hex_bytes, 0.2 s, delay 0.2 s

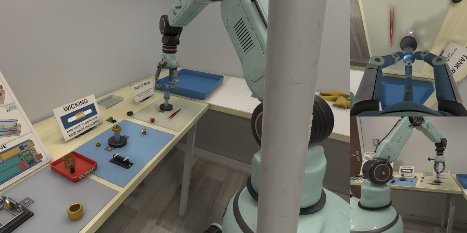R -14 304 912, -1 100 -1, -70 0 71, 28, tips 0 -21 147, 19 11 147, -20 11 146. Base. Camera 407, 3 44 90, 100 -6 0

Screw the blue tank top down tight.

800800800800800800F138008CA7A971977F7848A87A0790800800800
